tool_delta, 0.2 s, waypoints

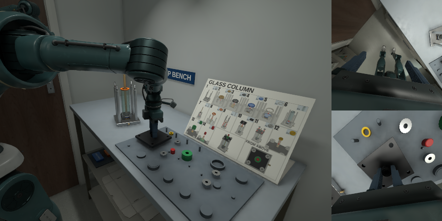R -44 365 668, 0 100 0, 38 0 -92, 24. L -614 73 873, 0 100 0, 97 0 -25, 110. Base. Camera 412, 1 36 93, 100 -3 0

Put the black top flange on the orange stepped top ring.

R500500501500500501476 L500500501 B499500500
